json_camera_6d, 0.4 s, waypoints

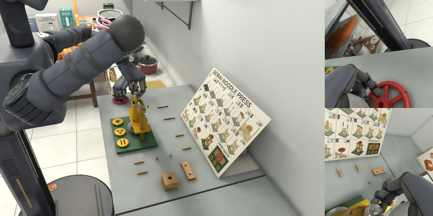R -107 -65 960, -3 82 57, 80 37 -48, 15, tips 8 31 123, 24 63 125, 6 59 124, -11 43 56, -22 42 51. L -239 -60 1300, -4 82 58, 55 -47 70, 23, tips 15 -21 124, 15 -73 125, 6 -43 74, -10 -41 66, -21 -39 60. Base. Camera 726, 4 -82 -57
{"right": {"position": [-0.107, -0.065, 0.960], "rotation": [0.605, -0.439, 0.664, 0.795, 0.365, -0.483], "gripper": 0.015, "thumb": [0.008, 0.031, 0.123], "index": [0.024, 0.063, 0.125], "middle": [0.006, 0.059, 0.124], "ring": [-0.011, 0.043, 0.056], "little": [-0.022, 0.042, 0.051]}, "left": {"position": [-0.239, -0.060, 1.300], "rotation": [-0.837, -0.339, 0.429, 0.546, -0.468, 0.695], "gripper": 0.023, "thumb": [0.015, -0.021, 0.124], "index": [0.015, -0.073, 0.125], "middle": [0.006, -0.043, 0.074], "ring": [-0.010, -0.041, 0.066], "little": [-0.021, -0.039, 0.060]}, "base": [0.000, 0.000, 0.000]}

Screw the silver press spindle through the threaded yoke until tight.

{"right": {"position": [-0.106, -0.066, 0.961], "rotation": [0.601, -0.447, 0.663, 0.799, 0.371, -0.474], "gripper": 0.001, "thumb": [0.014, 0.035, 0.122], "index": [0.023, 0.060, 0.124], "middle": [0.006, 0.057, 0.123], "ring": [-0.011, 0.043, 0.055], "little": [-0.022, 0.042, 0.051]}, "left": {"position": [-0.239, -0.060, 1.300], "rotation": [-0.830, -0.341, 0.441, 0.556, -0.458, 0.693], "gripper": 0.023, "thumb": [0.015, -0.021, 0.124], "index": [0.015, -0.073, 0.125], "middle": [0.006, -0.044, 0.074], "ring": [-0.010, -0.040, 0.065], "little": [-0.021, -0.039, 0.059]}, "base": [0.000, 0.000, 0.000]}
